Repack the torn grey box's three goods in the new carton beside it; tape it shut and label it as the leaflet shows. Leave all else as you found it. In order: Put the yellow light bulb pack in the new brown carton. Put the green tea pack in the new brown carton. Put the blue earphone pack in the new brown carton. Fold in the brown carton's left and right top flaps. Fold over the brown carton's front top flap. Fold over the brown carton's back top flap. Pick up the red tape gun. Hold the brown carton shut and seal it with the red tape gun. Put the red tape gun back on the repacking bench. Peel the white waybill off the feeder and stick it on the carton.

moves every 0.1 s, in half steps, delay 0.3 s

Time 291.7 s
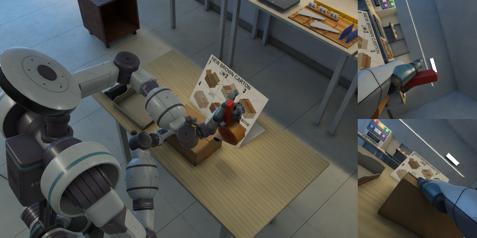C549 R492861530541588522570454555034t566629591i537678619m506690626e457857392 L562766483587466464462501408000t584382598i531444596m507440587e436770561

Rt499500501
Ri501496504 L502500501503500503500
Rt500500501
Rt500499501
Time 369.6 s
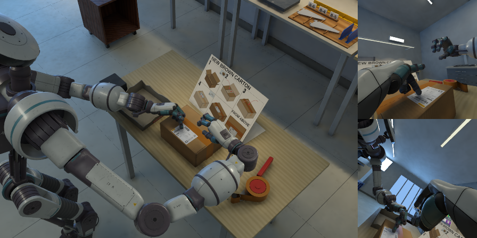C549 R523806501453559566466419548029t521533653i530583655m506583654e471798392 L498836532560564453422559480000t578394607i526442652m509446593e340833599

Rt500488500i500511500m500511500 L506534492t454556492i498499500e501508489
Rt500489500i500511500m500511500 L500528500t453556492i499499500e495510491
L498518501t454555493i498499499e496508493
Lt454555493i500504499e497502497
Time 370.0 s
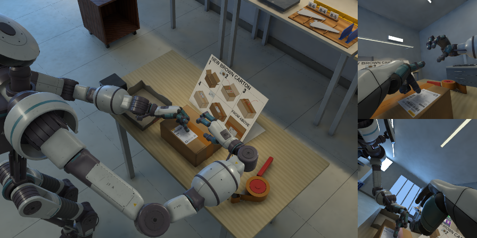C549 R523806501453559566466419548057t521520653i530597655m506596654e471798392 L503838526560564453422559481000t581393604i525434655m509446593e346834595

Lt454555492i500505499
L502504501t454555493i500507498
L502486499t452557492i501509498
L505468494t452557492i501510497
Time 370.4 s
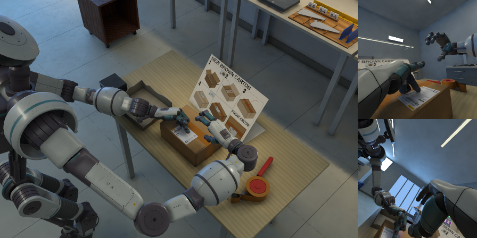C549 R523806501453559566466419548074t521511653i530606655m506605654e471798392 L503840526560564452422559480000t581393604i524431656m509446593e346835594

L519466480t454555493i501506498
L532482466t453555492i499500500
L529508464t453555493i500498500
L519526478t451557492
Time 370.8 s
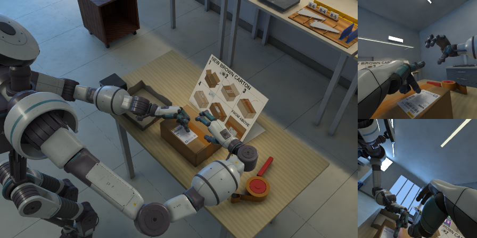C549 R523806501453559566466419548074t521511653i530606655m506605654e471798392 L504836526560564453422559480000t581393604i525435655m509446593e347834595

L506532492t451557492i500498500
L499526498t453555493i500498500
L498516501t453555493i500498500
Lt453555493
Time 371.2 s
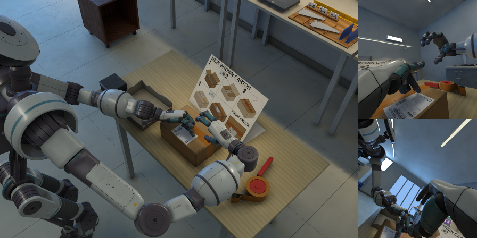C549 R523806501453559566466419548074t521511653i530606655m506605654e471798392 L509838519560564453421559481000t581393604i525432656m509446593e353835589

Lt451557492i500500499
Lt453556492i501502499
Lt452556493i501503499
Lt453556492i501505499
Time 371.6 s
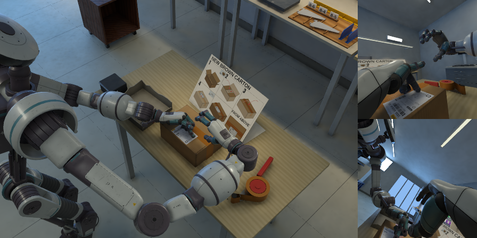C549 R523806501453559566466419548074t521511653i530606655m506605654e471798392 L509840519560564452422559480000t581393603i524430656m509446593e352837587

R502500499 Lt452555493i501506499
Lt452555493i501507498
Lt451557491i502509497
L500508500t452555493i502511497
L500510500t452555493i502513496
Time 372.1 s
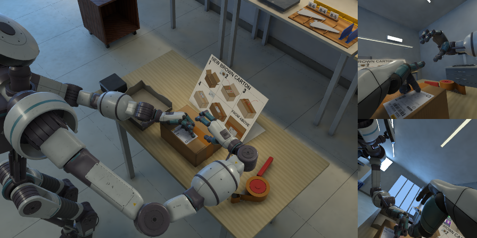C549 R523806501453559566466419548074t521511653i530606655m506605654e471798392 L509840519561564453422559480000t581393604i525430656m509446593e352837587

L500514500t453556492i502513496
L500516500t455554491i501513496
Lt459552487i501515495
Lt461552485i501516495
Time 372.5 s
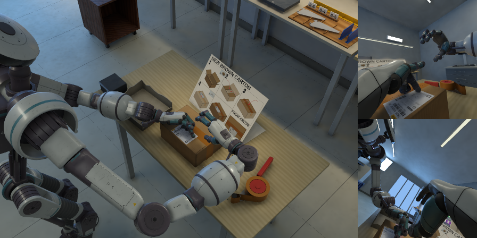C549 R523806501453559566466419548074t521511653i530606655m506605654e471798392 L509840520561564452422560480000t580393606i525431656m509446593e352837587

Lt460553484i502518494
Lt459554486i501518493
L501504502t457554492i502519493
L501484502t456555493i502520493
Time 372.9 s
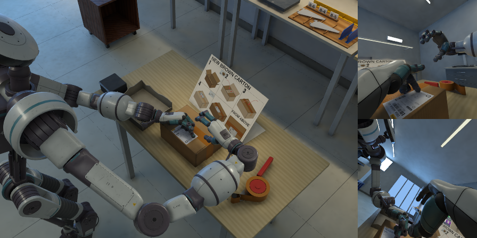C549 R523806501453559566466419548074t521511653i530606655m506605654e471798392 L509840519561563452423560480000t576395610i524431656m509446593e352837587

L491462511t455555493i504521492
L475440528t455555493i501512495
L459434545t453557492i499498501e476460567
L448442559t452557492i498493503
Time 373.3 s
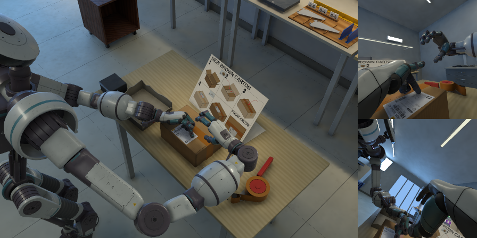C549 R523806501453559566466419548074t521511653i530606655m506605654e471798392 L509839520561564453422559480000t581392604i526440653m509446593e352837588

L444446566t454555493i498494502
L443448569t454555493i499497501
L444446566t454555493i499498500
L444446564t452557492i499498500
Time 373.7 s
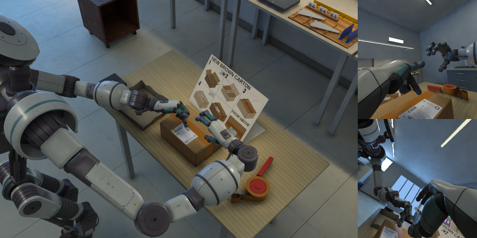C549 R523806501453559566466419548074t521511653i530606655m506605654e471798392 L501826528561564453422559480000t581393603i525437655m509446593e347830600

L444448564t452557492i499499500e445440570
L446450564t453555493i500498500
L455458555t453555493
L467470539t453555493i500502499
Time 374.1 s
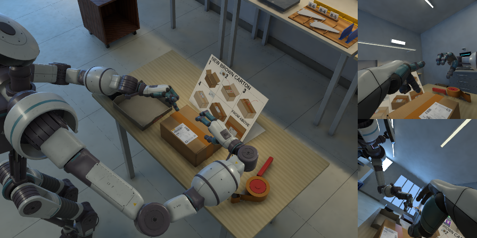C549 R523806501453559566466419548074t521511653i530606655m506605654e471798392 L488814543560564453422559480000t581393603i524432656m509446593e335820614

L481482522t451557492
Lt453556492
Lt453556493i500498500
Lt453556492i500498500
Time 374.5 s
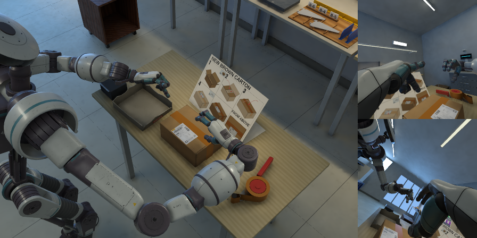C549 R523806501453559566466419548074t521511653i530606655m506605654e471798392 L478805554560564453422559480000t581392603i524431656m509446593e324810625

Lt453555493i500498500
Lt455553499i500495500m500500501
Lt453558517i499480502m499499514
L500500500t452572533i499463501m498487538
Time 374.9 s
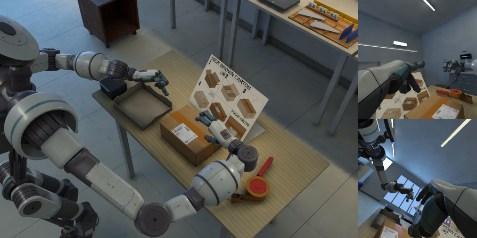C549 R523806501453559566466419548074t521511653i530606655m506605654e471798392 L478804555560564453421559480000t581393603i524431656m509446593e323808626

Lt453591539i501450498m497452556
Lt453614540i502459496m498429545
Lt446625543i503470494m499438522
Lt446627546i503483495m500471503
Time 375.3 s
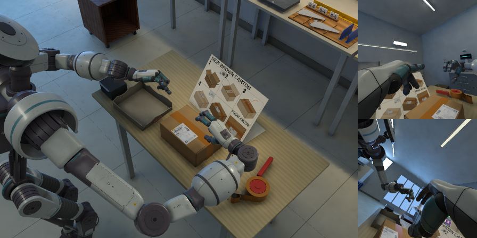C549 R523806501453559566466419548074t521511653i530606655m506605654e471798392 L477804555560564453421559480000t578394607i523409659m507441620e323808626

Lt448625545i501489497m500489500
Lt444631542i501491497m500496500
Lt448628543i501494498
Lt446626543
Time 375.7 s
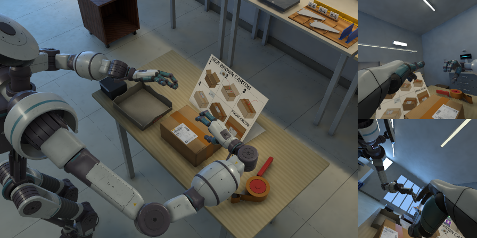C549 R523806501453559566466419548074t521511653i530606655m506605654e471798392 L477804555560564453421559480000t580392604i527374655m506374654e323808626

Lt447627543
Lt446627543
Lt447627543i501499500
Lt445627543
Lt445629542
Lt445627543
Lt445630541i500498499
Lt451624543
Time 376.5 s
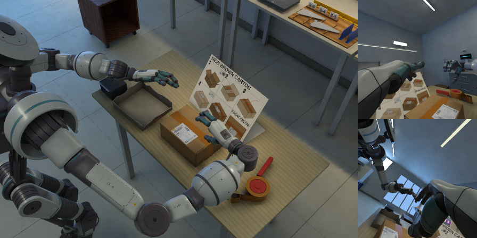C549 R523806501453559566466419548074t521511653i530606655m506605654e471798392 L477804555560564453421559480002t579392605i529369653m505370655e323808626

Lt447627542
Lt448629541
Lt445627543
Lt449625543
Lt444628542
Lt447626542
Lt445629541
Lt446630540i501495498
Lt445631540
Lt449625542
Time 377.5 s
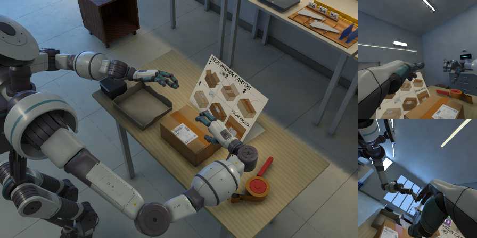C549 R523806501453559566466419548074t521511653i530606655m506605654e471798392 L477804555560564453421559480001t579393605i529372654m505370655e323808626

Lt450626541
Lt446626542
Lt449628542
Lt448625543
Lt444628541
Lt446626543
Lt445629541
Lt447630540
Lt445627541
Lt446627541
Lt446627541
Lt448626541
Lt451627540
Lt451625541
Lt444626542
Lt444631541
Lt446626542
Lt447625540
Lt447627540
Lt446628540
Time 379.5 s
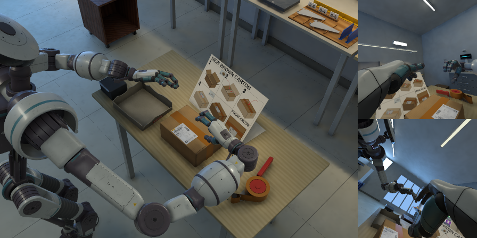C549 R523806501453559566466419548074t521511653i530606655m506605654e471798392 L477804555560564453421559480001t577393607i530372654m505370655e323808626

Lt452627540
Lt450624541
Lt450627541
Lt445628542
Lt443627543
Lt444627542
Lt447628540
Lt448627539
Lt448622541
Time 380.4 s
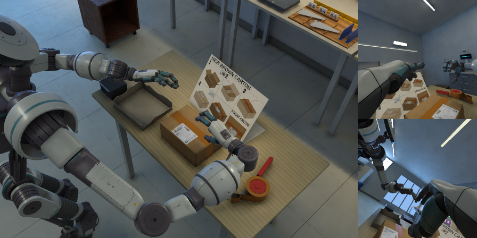C549 R523806501453559566466419548074t521511653i530606655m506605654e471798392 L477804555560564453421559480001t577393607i530372654m505370655e323808626

Lt451624541
Lt447623541
Lt450625542
Lt451625542
Lt448627541
Lt447630542
Lt446627543
Lt445627543
Lt447628542
Lt446629541
Lt448626542
Lt449625543
Lt448626542
Lt446628542
Lt444629542
Lt445626543
Lt445630540
Lt451625541
